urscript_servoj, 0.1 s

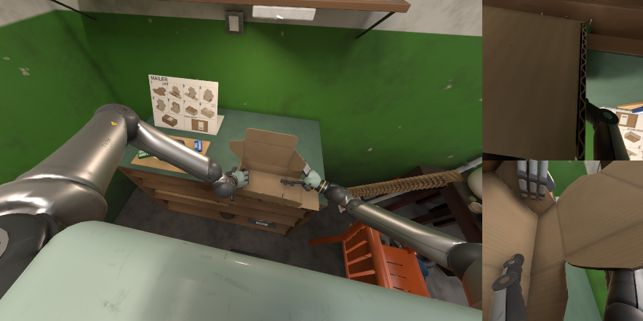R joints 39 49 -87 78 17 36 82, 572 -127 880, 46 88 -12, 45 -11 89, 126, tips 0 -74 146, 23 74 146, 0 74 147, -23 74 147. L joints 78 30 -129 112 -18 -64 53, 523 104 844, 69 -7 -72, 2 100 -8, 17, tips 0 14 143, 23 -24 147, 0 -21 147, -23 -18 146. Torso joints 816. Base. Head 11 54. Camera 124 13 1532, 57 12 -81, 20 -98 0
servoj([0.6787, 0.8537, -1.5202, 1.3627, 0.2971, 0.6302, 1.4333]) # right
rq_move(0) # right
set_thumb([0.000, -0.074, 0.146]) # right
set_index([0.023, 0.074, 0.146]) # right
set_middle([0.000, 0.074, 0.147]) # right
set_ring([-0.023, 0.074, 0.147]) # right
servoj([1.3674, 0.5277, -2.2521, 1.9546, -0.3152, -1.1130, 0.9188]) # left
rq_move(220) # left
set_thumb([0.000, 0.014, 0.143]) # left
set_index([0.023, -0.024, 0.147]) # left
set_middle([0.000, -0.021, 0.147]) # left
set_ring([-0.023, -0.018, 0.146]) # left
set_torso([0.816])
set_base([0.000, 0.000, 0.0000])
set_head([0.2001, 0.9490])

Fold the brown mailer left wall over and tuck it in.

servoj([0.6823, 0.8551, -1.5347, 1.3580, 0.2872, 0.6175, 1.4121]) # right
set_thumb([0.000, -0.094, 0.135]) # right
set_index([0.023, 0.074, 0.147]) # right
servoj([1.2483, 0.5132, -2.0529, 1.9108, -0.6155, -1.1993, 0.9568]) # left
rq_move(217) # left
set_thumb([0.000, 0.015, 0.143]) # left
set_index([0.023, -0.025, 0.147]) # left
set_middle([0.000, -0.022, 0.147]) # left
set_ring([-0.023, -0.019, 0.145]) # left
set_base([0.000, 0.000, 0.0005])
